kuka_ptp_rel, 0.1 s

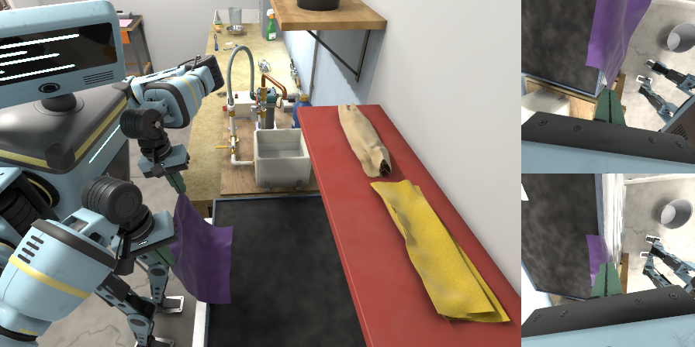R joints 109 67 -70 133 -82 97 -44, 362 -266 180, 22 8 -97, -91 -35 -23, 2. L joints 122 4 -83 111 96 -97 26, 327 -51 180, 23 3 -97, -96 -14 -24, 1. Torso joints 485. Base. Camera 590 -599 746, -6 74 -67, 100 9 0

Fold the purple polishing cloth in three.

R: PTP_REL {A1 0.20, A2 -0.07, A3 0.03, A4 0.18, A5 0.87, A6 0.79, A7 0.86}
R: GRIP(0.0)
L: PTP_REL {A1 -0.01, A2 -0.42, A3 0.21, A4 -0.06, A5 0.74, A6 -0.28, A7 0.37}
L: GRIP(0.3)
